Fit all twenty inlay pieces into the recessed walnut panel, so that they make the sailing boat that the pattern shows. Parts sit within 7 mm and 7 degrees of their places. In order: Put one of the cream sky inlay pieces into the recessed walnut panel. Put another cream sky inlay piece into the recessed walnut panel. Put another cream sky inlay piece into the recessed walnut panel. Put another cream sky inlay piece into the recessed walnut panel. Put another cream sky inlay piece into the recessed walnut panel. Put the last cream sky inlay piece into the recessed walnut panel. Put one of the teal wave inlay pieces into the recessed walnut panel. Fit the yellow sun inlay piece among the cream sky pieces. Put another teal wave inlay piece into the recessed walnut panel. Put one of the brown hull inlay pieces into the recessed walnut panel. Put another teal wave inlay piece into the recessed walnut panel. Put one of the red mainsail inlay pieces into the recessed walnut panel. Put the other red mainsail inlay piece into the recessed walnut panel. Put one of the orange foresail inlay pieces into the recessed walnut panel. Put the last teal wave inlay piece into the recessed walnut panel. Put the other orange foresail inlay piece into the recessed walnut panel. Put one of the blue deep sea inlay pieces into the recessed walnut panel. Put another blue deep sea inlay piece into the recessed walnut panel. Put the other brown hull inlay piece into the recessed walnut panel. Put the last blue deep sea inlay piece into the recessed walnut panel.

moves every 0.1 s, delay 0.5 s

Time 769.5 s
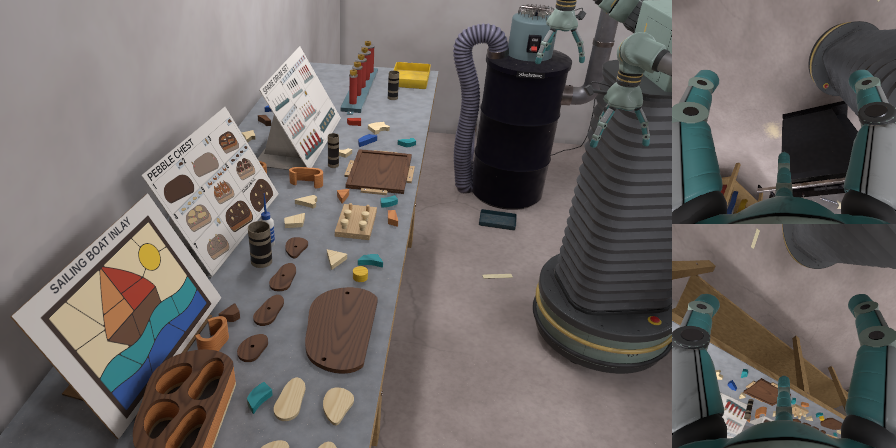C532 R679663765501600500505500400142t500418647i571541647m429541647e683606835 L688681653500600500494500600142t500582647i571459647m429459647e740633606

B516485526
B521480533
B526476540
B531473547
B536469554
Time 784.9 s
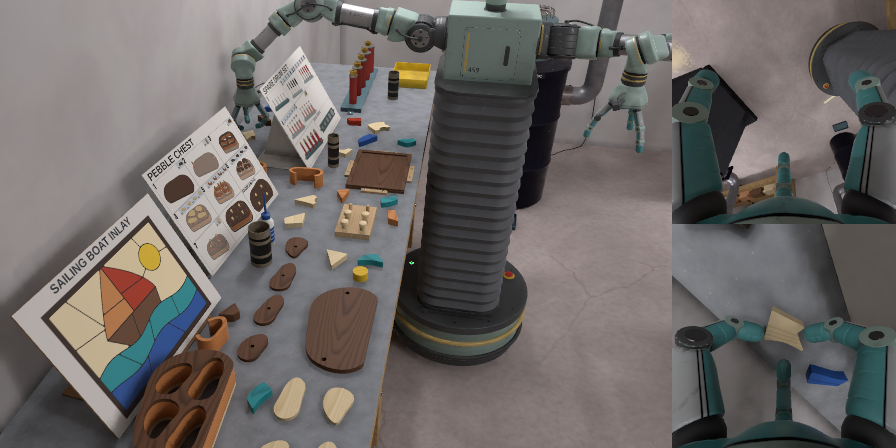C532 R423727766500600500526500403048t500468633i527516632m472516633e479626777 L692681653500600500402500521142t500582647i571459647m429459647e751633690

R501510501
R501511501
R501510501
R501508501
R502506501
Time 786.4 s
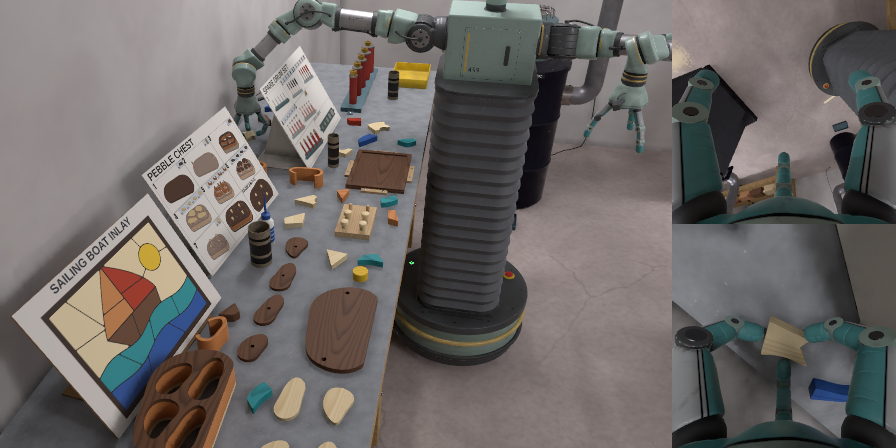C532 R423734766500600500526500403044t500470633i526515633m474515633e478632777 L692681653500600500402500521142t500582647i571459647m429459647e751633690

R501491500
R501481501t500501499i496499497
R501463501499499501500m504499498
R503447501
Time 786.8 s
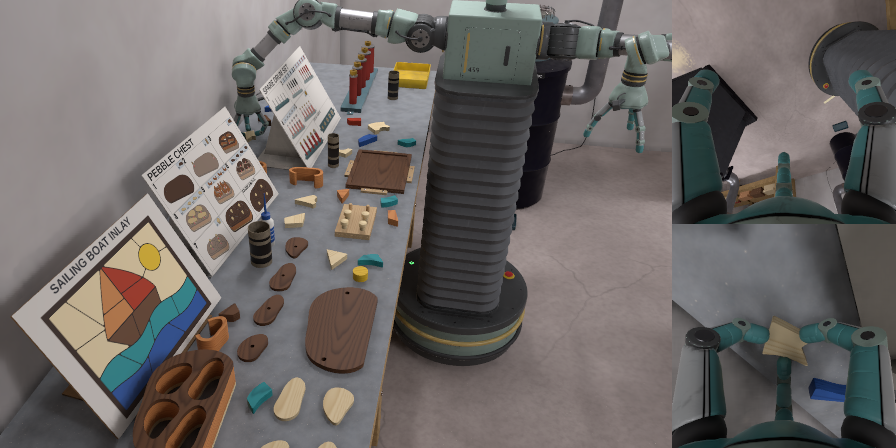C532 R423734766500600500526500403037t500475634i523513634m476513634e478632777 L692681653500600500402500521142t500582647i571459647m429459647e751633690

R505433500
R509427499i496500499
R511424499e520448502
R512423499e522451502
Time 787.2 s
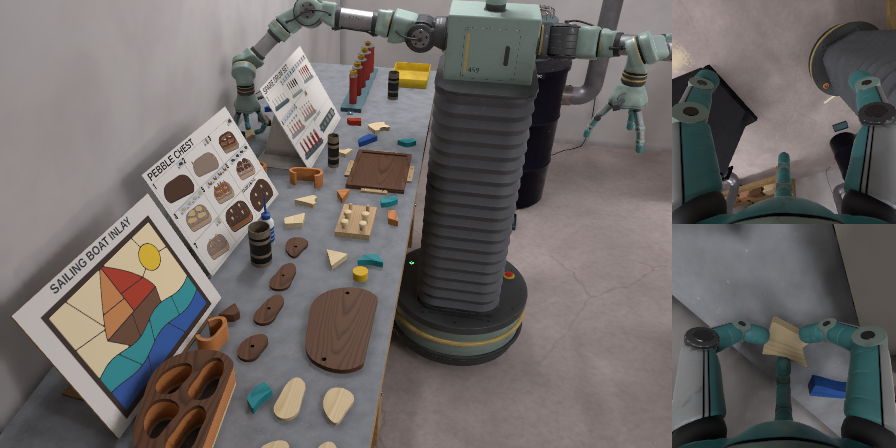C532 R423730766500600500526500403037t500474632i524513633m476513633e478627777 L692681653500600500402500521142t500582647i571459647m429459647e751633690

R511423500m504500498e523455500
R509423499i496499498e523459497
R509425499e522464495
R510430499e521468494
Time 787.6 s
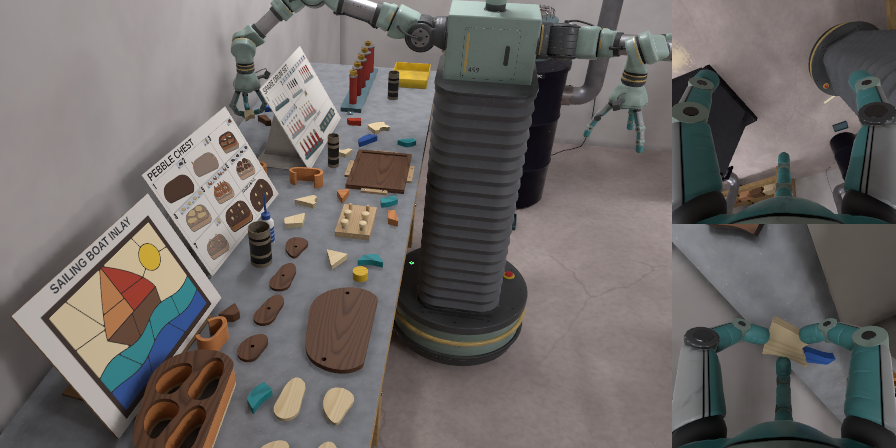C532 R425704765499600499526500404037t500475632i524513633m476513633e484608777 L692681653500600500402500521142t500582647i571459647m429459647e751633690

R516442498e522470496
R521455497t500499500e522472498
R521470497e518478499
R516482498t500501499i496498498m503499498e512486499
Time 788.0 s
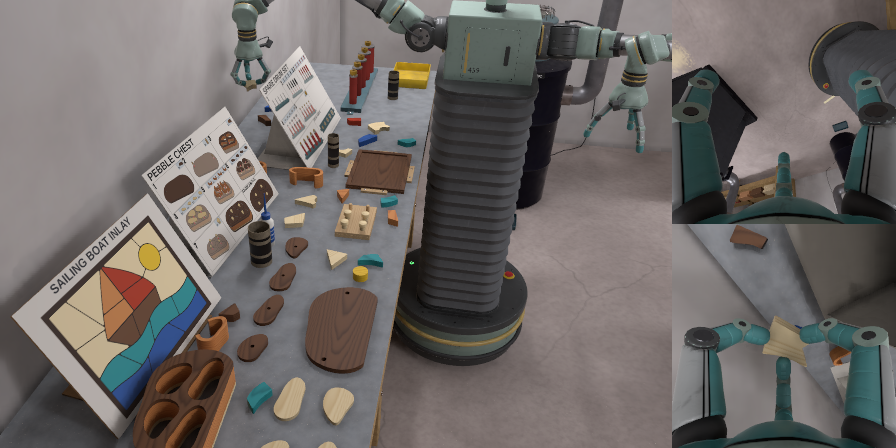C532 R428680765499600499526500404037t500475632i524513633m476513633e493592777 L692681653500600500402500521142t500582647i571459647m429459647e750633690

Re506494499
R503496501t500501500
hold
Rm504499499
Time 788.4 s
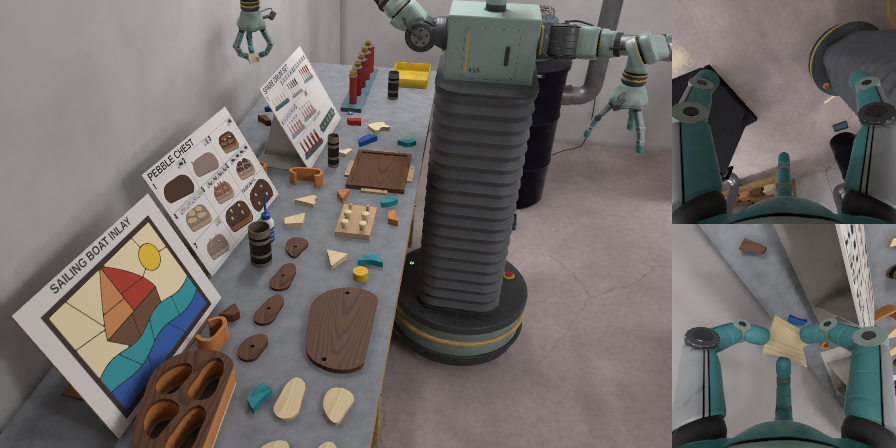C532 R433660763499600499527500404037t500474632i524513633m476513633e501582777 L692681652500600500402500521142t500582647i571459647m429459647e750633690

hold
hold
hold
Re498503505
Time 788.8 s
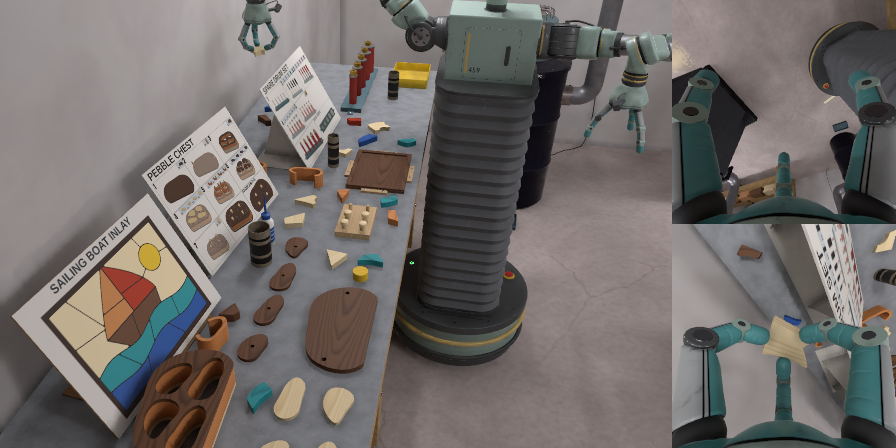C532 R436657763499600499527500404037t500474632i524513633m476513632e503580777 L692681652500600500402500521142t500582647i571459647m429459647e750633690

Re496508516
Re495513526
R501499501e493518530
Re492521529
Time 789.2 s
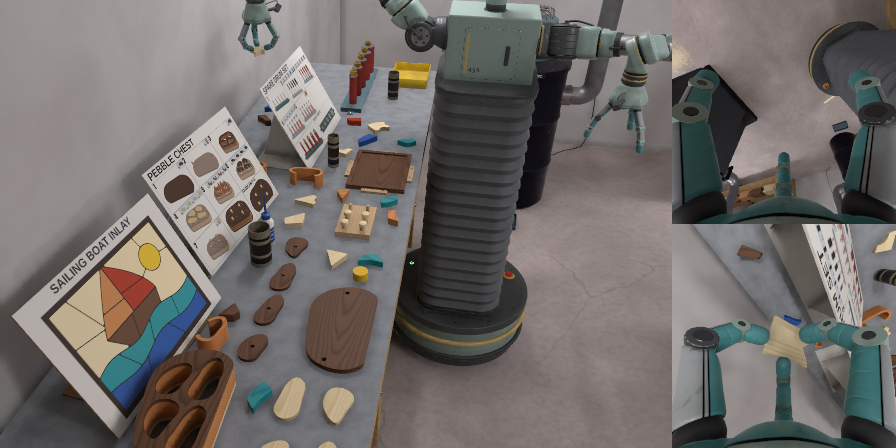C532 R436657763499600499527500404037t500474632i524513633m476513633e503580777 L692681653500600500402500521142t500582647i571459647m429459647e750633690

R501499500e491523527
Re490525524
Re490526522
Re489530523
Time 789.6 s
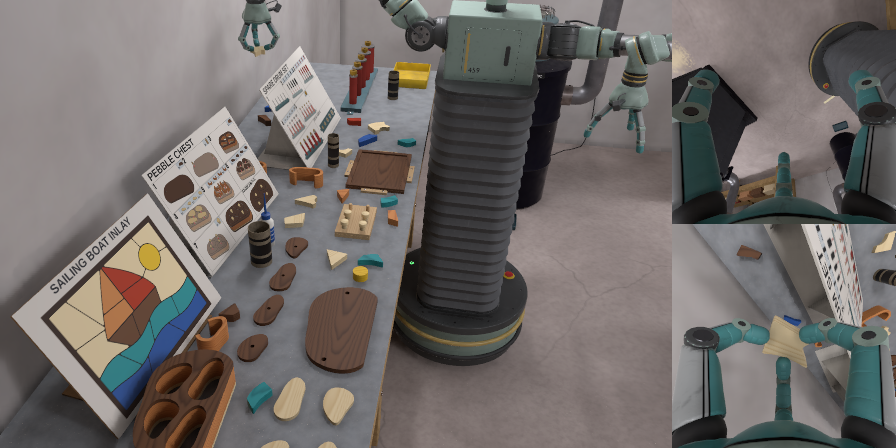C532 R436657763500600499527500404037t500474632i524513633m476513633e502584785 L692681652500600500402500521142t500582647i571459647m429459647e751633690

Re488532521
Re488530515
Re488530511
Re488530509
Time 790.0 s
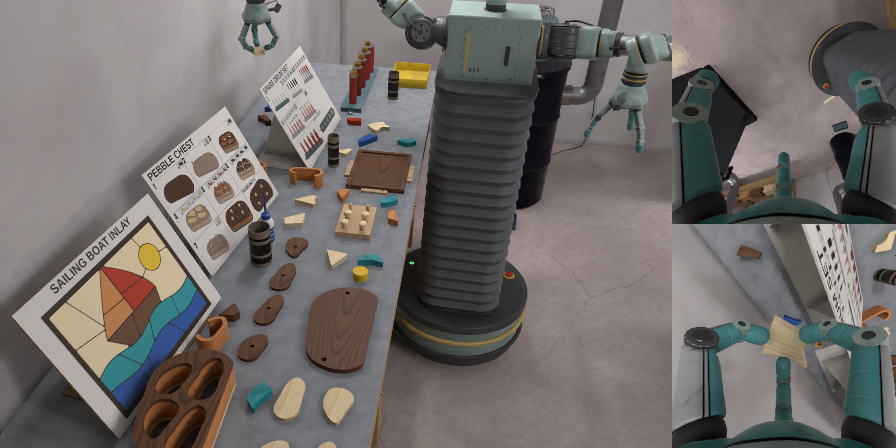C532 R436657763500600499527500404037t500474632i524513633m476513633e500591794 L692681653500600500402500521142t500582647i571459647m429459647e750633690

Re488532508
Ri496499499e487535507
hold
hold
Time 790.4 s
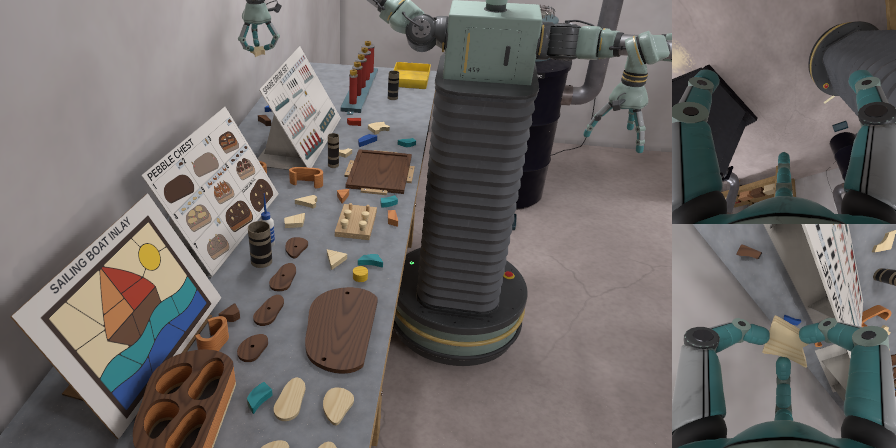C532 R436657763500600499527499404037t500474632i524513633m476513633e496602801 L692681653500600500402500521142t500582647i571459647m429459647e750633690

hold
R501498500501500500500
hold
hold
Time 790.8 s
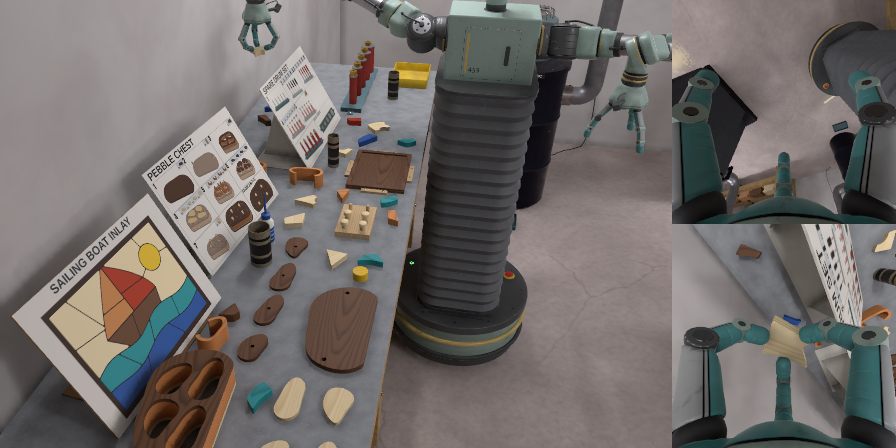C532 R436657763499600499527499404037t500474632i524513633m476513633e492613804 L692681652500600500402500521142t500582647i571459647m429459647e750633690

R506500497500496500500
R513501491500491500500
R525503481500483500500
R535505472500475500500e501507506
